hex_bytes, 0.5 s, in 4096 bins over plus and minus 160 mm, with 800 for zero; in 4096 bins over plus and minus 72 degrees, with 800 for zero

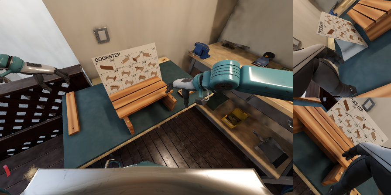R 146 377 297, 0 100 0, -64 0 77, 96, tips 15 -12 123, 21 106 124, 4 106 125. L -451 353 361, 0 100 0, -75 0 -66, 66, tips 15 -6 124, 21 -87 125, 4 -88 125. Base. Head 0 52. Camera 580, 0 78 62, 100 0 0

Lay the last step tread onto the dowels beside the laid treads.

800800800800800800000800800800800800800800800800727979D1C80A80591D4E5800800800800800800800800800800800800800800
